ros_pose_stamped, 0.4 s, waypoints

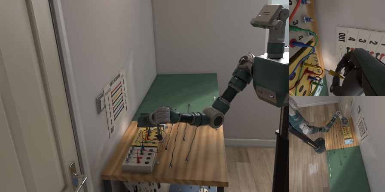R 625 -294 153, -35 -73 -59, 90 -44 1, 0, tips 18 35 106, 19 56 108, 7 45 65, -10 42 59, -21 41 53. Base. Camera 1047 1066 851, -28 -90 -34, -94 32 -8
pose: {position: {x: 0.6247, y: -0.2937, z: 0.1528}, orientation: {x: 0.758, y: 0.471, z: -0.382, w: 0.242}}
gripper: {position: 0.0003}
thumb: {thumb_x: 0.0178, thumb_y: 0.0349, thumb_z: 0.1057}
index: {index_x: 0.0191, index_y: 0.0556, index_z: 0.1075}
middle: {middle_x: 0.0066, middle_y: 0.0447, middle_z: 0.0652}
ring: {ring_x: -0.0098, ring_y: 0.0421, ring_z: 0.0585}
little: {little_x: -0.0215, little_y: 0.0408, little_z: 0.0533}
base: {forward: 0.0000, left: 0.0000, turn_left: 0.000}

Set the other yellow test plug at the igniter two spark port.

pose: {position: {x: 0.6577, y: -0.2392, z: 0.1485}, orientation: {x: 0.657, y: 0.545, z: -0.403, w: 0.330}}
gripper: {position: 0.0000}
thumb: {thumb_x: 0.0184, thumb_y: 0.0379, thumb_z: 0.1046}
index: {index_x: 0.0187, index_y: 0.0533, index_z: 0.1065}
middle: {middle_x: 0.0066, middle_y: 0.0442, middle_z: 0.0655}
ring: {ring_x: -0.0100, ring_y: 0.0416, ring_z: 0.0590}
little: {little_x: -0.0213, little_y: 0.0408, little_z: 0.0527}
base: {forward: -0.0001, left: -0.0002, turn_left: 0.000}
